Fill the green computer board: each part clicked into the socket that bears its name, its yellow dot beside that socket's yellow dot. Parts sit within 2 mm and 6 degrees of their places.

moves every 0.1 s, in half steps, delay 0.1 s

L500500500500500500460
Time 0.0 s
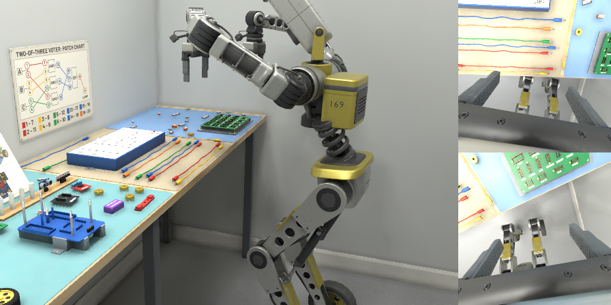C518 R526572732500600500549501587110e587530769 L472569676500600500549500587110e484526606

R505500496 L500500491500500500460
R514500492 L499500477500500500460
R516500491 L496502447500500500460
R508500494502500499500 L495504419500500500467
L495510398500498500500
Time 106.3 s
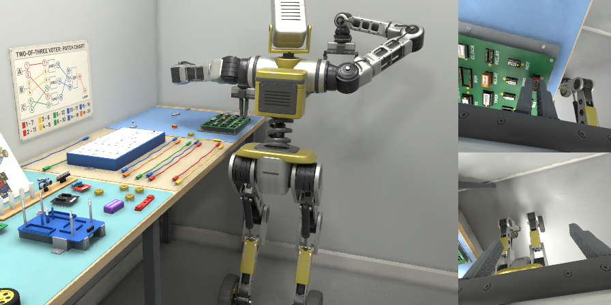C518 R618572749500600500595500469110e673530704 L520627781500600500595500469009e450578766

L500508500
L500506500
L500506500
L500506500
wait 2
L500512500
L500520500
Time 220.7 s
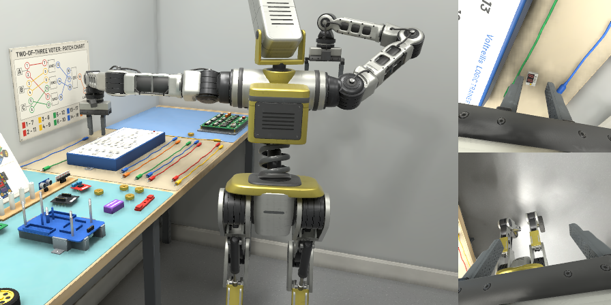C518 R588572683500600500600500492110e652531652 L374628695500600500400500503037e411566634

L509502500500498500492
L506512499
L504522500500498500497
L503524501
L501518502
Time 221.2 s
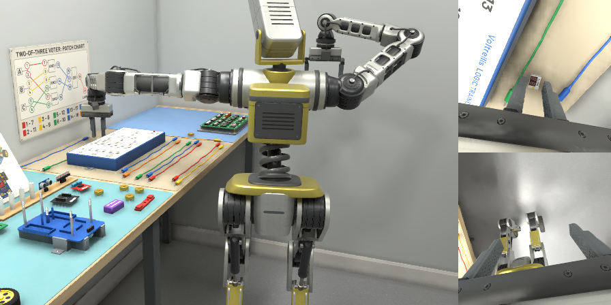C518 R588572683500600500600500492110e652531652 L375631695500600500400500502026e411566634

L500512500
hold
L499502498
hold
L500502500500500500474
hold
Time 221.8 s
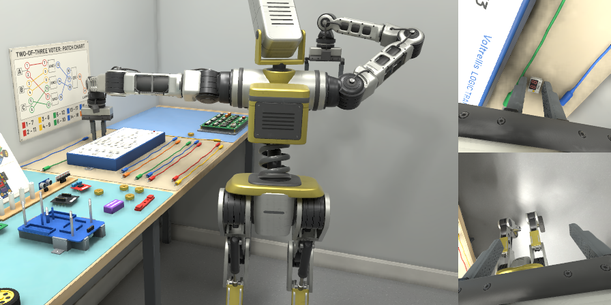C518 R588572683500600500600500492110e652531652 L375634695500600500400500502026e411567634

hold
hold
hold
hold
hold
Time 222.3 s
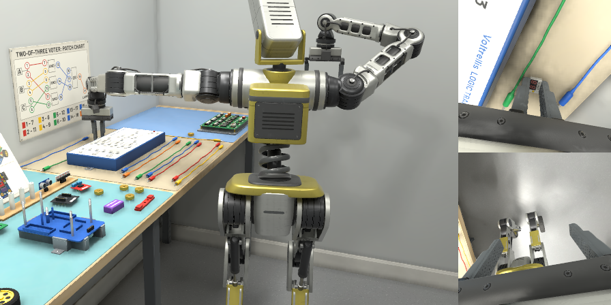C518 R588572683500600500600500492110e652531652 L375634696500600500400500502017e411567634

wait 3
L500480500
L500458500
L500434500500504500500
L509422505500512500500
L540432517500532500500
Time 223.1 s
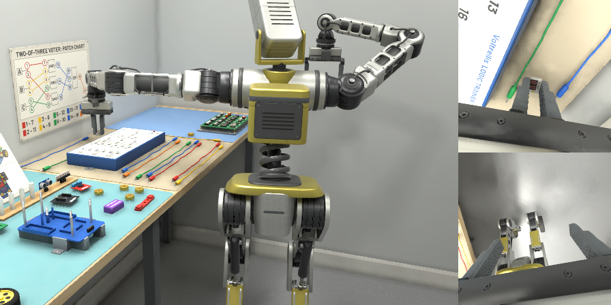C518 R588572683500600500600500492110e652531652 L375626696500600501400500503017e411566633

L575454531498552501500
L600478544498570501500
L614494551500580500500
L619500553500584500500
L620500555499586498500
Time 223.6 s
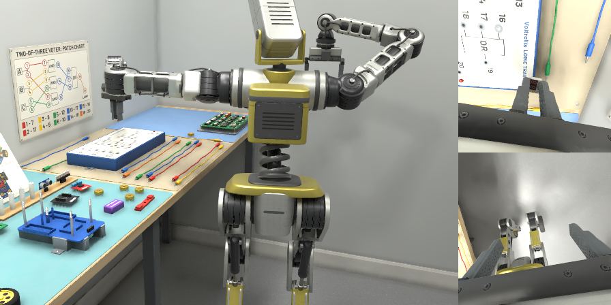C518 R588572683500600500600500492110e652531652 L395615704499600500414499551017e411565634

L620500555499586498500
L622500554499586498500e512516558
L619500553502584499500e517512564
L619500553502584499500e524516570
L619502553500584500500e533520580
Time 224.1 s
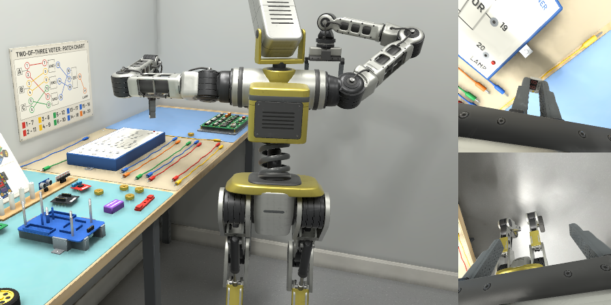C518 R588571683500600500600500492110e652530652 L428615719500600500477500597017e414570648

L620500555500586500500e542518586
L620500555500586500500e548512584
L619500553500584500500e556510583
L619498553500584500500
L619500553500586500500
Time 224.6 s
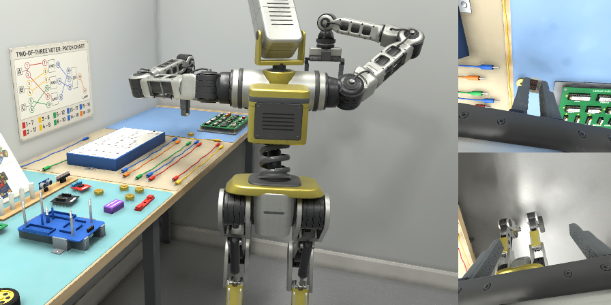C518 R588572683500600500600500492110e652531652 L460615733500600500554500584017e426574671

L619502553500586500500
L619500553502586499500
L619500553502586499500
L616504552500584500500
L608520547500578500500
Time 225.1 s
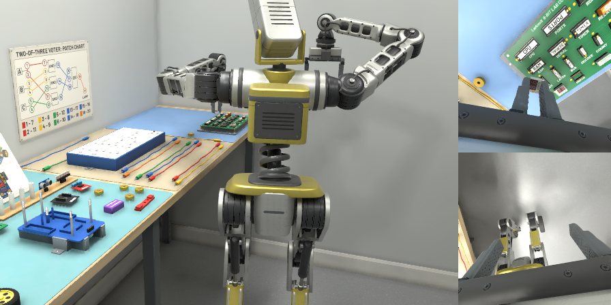C518 R588572683500600500600500492110e652531652 L492615747500600500598500520017e449574690

L589534540502568499500
L552538525502544499500
L519534509502522499500
L503522501
L500508500500502500500
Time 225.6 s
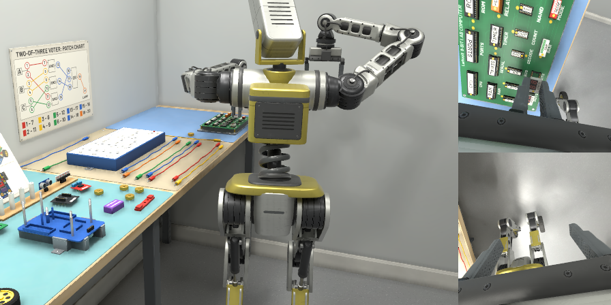C518 R588572683500600500600500492110e652531652 L511622755500600500595500470017e468575698

hold
L500500500
hold
hold
L497500499
hold
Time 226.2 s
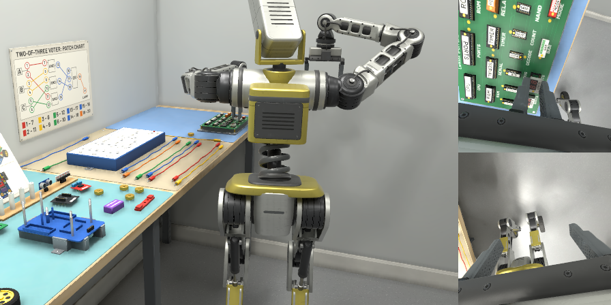C518 R588572683500600500600500492110e652531652 L511623755500600500595500469017e468575698

hold
hold
L502510499
L501518497
L501518497
L500514500
